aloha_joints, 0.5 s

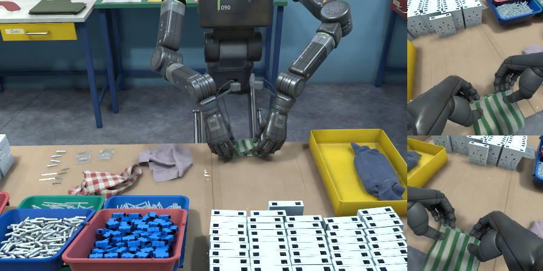R joints 46 10 -33 65 40 -74 38, 571 -51 35, -33 44 -83, 93 -1 -37, 17, tips 15 31 124, 21 63 125, 4 63 125, -13 63 121, -28 66 109. L joints 83 18 -113 63 97 -37 57, 571 24 39, -34 -43 -84, -93 1 37, 19, tips 15 -30 124, 21 -63 126, 4 -64 125, -13 -64 122, -28 -66 110. Torso joints 297. Base. Camera 1726 -180 808, -85 3 -53, 4 100 -1
[1.453, 0.307, -1.967, 1.102, 1.692, -0.642, 0.991, 0.19, 0.015, -0.030, 0.124, 0.021, -0.063, 0.126, 0.004, -0.064, 0.125, -0.013, -0.064, 0.122, -0.028, -0.066, 0.110, 0.796, 0.171, -0.581, 1.134, 0.705, -1.297, 0.664, 0.17, 0.015, 0.031, 0.124, 0.021, 0.063, 0.125, 0.004, 0.063, 0.125, -0.013, 0.063, 0.121, -0.028, 0.066, 0.109, 0.297, 0.000, 0.000, 0.000]

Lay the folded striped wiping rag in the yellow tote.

[1.479, 0.294, -1.969, 1.071, 1.746, -0.664, 0.950, 0.37, 0.015, -0.019, 0.124, 0.021, -0.074, 0.126, 0.004, -0.074, 0.125, -0.013, -0.075, 0.122, -0.028, -0.077, 0.110, 0.835, 0.162, -0.575, 1.109, 0.711, -1.317, 0.659, 0.37, 0.015, 0.019, 0.124, 0.021, 0.074, 0.125, 0.004, 0.074, 0.125, -0.013, 0.074, 0.121, -0.028, 0.076, 0.109, 0.297, 0.000, 0.000, 0.000]
